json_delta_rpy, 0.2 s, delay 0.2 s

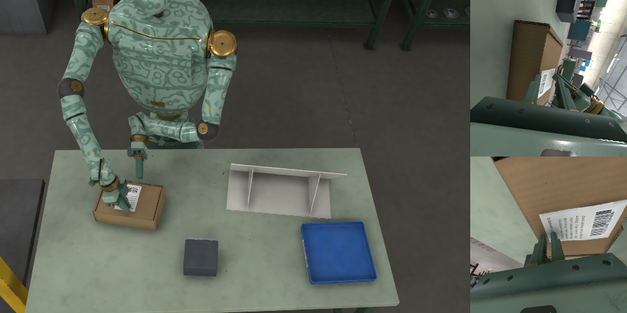R 597 -2 95, 14 39 -91, -99 -2 -16, 10. L 457 6 108, 90 23 -38, 38 3 92, 30. Base. Camera 1418 434 1699, -58 -4 -81, -17 98 7

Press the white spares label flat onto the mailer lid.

{"right": {"position": {"x": -23.2, "y": -0.8, "z": 3.7}}, "left": {"position": {"x": -18.0, "y": 23.7, "z": 20.8}, "rotation": {"roll": 0.0, "pitch": -0.2, "yaw": 0.2}, "grip": 0.41}}
